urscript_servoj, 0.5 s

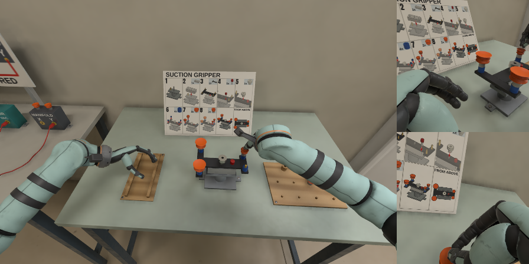R joints 45 41 -44 109 53 -101 131, 535 -135 162, 24 36 -90, 84 -54 0, 0, tips 13 34 103, 14 44 104, 5 36 61. L joints 17 47 -14 103 110 -68 33, 439 187 151, -26 -72 -65, -94 34 0, 55, tips 12 -6 105, 18 -73 106, 3 -73 106. Torso joints 341. Base. Camera 98 6 627, 73 4 -68, 6 -100 0
servoj([0.7931, 0.7110, -0.7766, 1.8969, 0.9214, -1.7546, 2.2923]) # right
rq_move(255) # right
set_thumb([0.013, 0.034, 0.103]) # right
set_index([0.014, 0.044, 0.104]) # right
set_middle([0.005, 0.036, 0.061]) # right
servoj([0.3028, 0.8264, -0.2500, 1.7911, 1.9257, -1.1820, 0.5712]) # left
rq_move(81) # left
set_thumb([0.012, -0.006, 0.105]) # left
set_index([0.018, -0.073, 0.106]) # left
set_middle([0.003, -0.073, 0.106]) # left
set_torso([0.341])
set_base([0.000, 0.000, 0.0000])

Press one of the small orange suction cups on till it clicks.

servoj([0.7869, 0.6991, -0.7871, 1.8725, 0.8996, -1.7312, 2.2803]) # right
set_thumb([0.012, 0.029, 0.104]) # right
set_index([0.013, 0.048, 0.105]) # right
set_middle([0.005, 0.037, 0.063]) # right
servoj([0.3044, 0.8257, -0.2508, 1.7886, 1.9262, -1.1826, 0.5706]) # left
set_thumb([0.012, -0.005, 0.105]) # left
